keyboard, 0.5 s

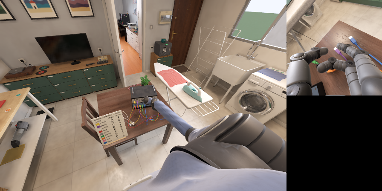R 228 920 722, 73 68 6, -34 44 -83, 3, tips 0 -29 169, 15 16 178, -15 -25 119. Base. Camera 1737, 0 69 72, 100 0 0

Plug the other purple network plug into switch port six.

> a1 f23 w6 k12 q10 l3 x1
